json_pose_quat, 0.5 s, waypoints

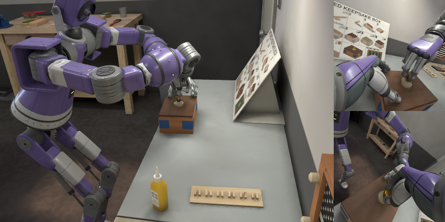R 512 -27 983, -2 2 -100, -38 92 2, 18, tips 15 28 124, 25 60 126, 6 62 126, -10 43 56. L 511 40 954, 8 -79 -61, -100 -4 -7, 81, tips 20 -1 126, 23 -97 126, 9 -97 125, -10 -41 60. Base. Camera 740 -1145 1507, -21 86 -46, 98 21 -6
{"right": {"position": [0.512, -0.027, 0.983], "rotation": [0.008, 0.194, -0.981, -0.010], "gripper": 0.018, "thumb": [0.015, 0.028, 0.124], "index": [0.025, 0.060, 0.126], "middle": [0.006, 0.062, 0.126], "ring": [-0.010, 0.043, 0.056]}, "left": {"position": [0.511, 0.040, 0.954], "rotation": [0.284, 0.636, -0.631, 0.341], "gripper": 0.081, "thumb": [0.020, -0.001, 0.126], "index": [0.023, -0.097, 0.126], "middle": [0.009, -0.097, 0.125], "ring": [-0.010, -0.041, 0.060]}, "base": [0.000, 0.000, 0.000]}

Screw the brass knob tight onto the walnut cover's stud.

{"right": {"position": [0.512, -0.026, 0.979], "rotation": [0.008, 0.193, -0.981, -0.011], "gripper": 0.003, "thumb": [0.016, 0.047, 0.119], "index": [0.023, 0.051, 0.123], "middle": [0.006, 0.053, 0.121]}, "left": {"position": [0.509, 0.040, 0.949], "rotation": [0.286, 0.638, -0.631, 0.335], "gripper": 0.086, "thumb": [0.015, 0.002, 0.125], "index": [0.023, -0.098, 0.126], "middle": [0.006, -0.098, 0.126], "ring": [-0.010, -0.041, 0.063]}}
